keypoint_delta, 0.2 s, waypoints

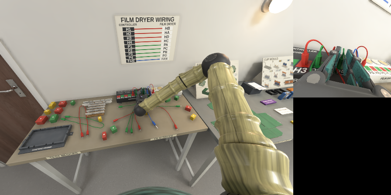R -29 528 762, 6 3 100, 100 0 -6, 18. Base. Head -17 38. Camera 609, 0 62 79, 100 0 0

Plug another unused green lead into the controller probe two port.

R501489490500501500500501500 B500500500
